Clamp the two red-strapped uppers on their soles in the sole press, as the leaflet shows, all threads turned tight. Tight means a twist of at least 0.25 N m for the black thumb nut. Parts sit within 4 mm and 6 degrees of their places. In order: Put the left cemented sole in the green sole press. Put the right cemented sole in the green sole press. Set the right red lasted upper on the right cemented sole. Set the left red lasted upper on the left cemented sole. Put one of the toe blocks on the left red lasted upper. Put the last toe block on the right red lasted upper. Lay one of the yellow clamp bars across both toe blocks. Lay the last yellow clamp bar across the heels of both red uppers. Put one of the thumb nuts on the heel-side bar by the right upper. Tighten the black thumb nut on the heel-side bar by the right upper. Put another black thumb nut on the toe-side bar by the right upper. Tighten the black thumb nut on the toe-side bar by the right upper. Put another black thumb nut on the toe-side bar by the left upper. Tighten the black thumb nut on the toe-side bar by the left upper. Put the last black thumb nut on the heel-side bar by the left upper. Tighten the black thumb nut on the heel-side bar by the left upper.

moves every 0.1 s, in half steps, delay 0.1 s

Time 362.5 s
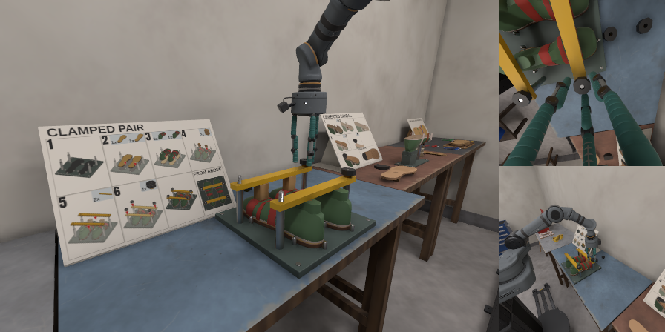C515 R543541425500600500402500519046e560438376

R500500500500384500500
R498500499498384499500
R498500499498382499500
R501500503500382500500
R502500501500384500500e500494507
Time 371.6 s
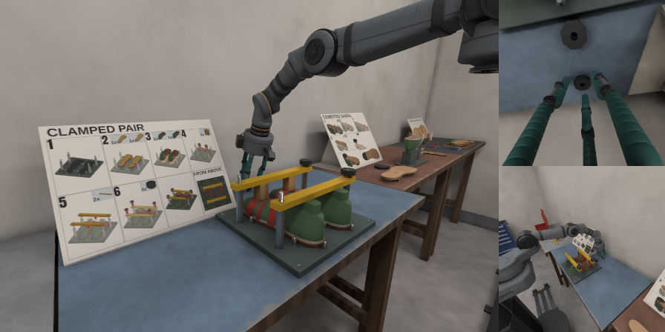C515 R499571452481595524466516408051e543474391

hold
hold
hold
R500500500500500500475
hold
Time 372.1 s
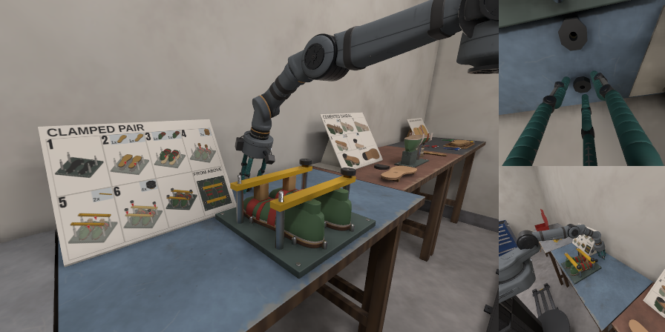C515 R498572452481595524466516408049e543475391

hold
hold
hold
hold
hold
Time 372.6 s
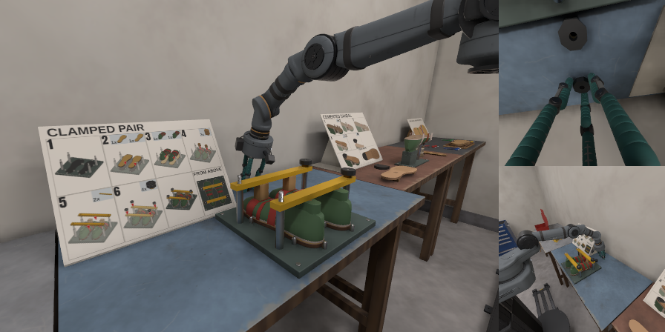C515 R498572452481595524466516408037e543475391

hold
R500496500
R500482500
R498464499
R498440492
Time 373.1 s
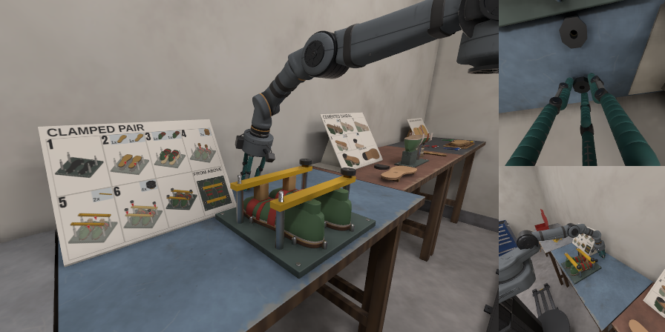C515 R498568452481595524465516408036e543471391

R499420483
R498408461e496422457
R497408444e498414442
R496416427e497416432
R494428414
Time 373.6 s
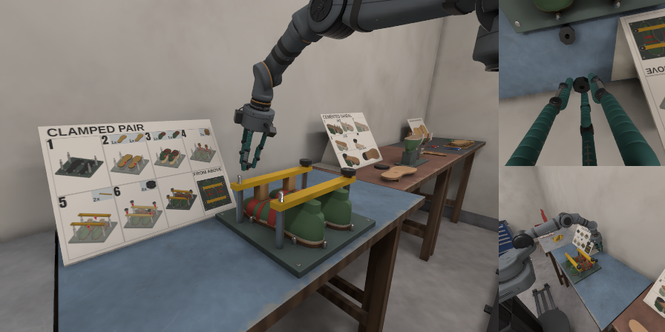C515 R498545441480595525466517408037e542450378

R492438406
R493448400
R494456395
R495462394
R494470391
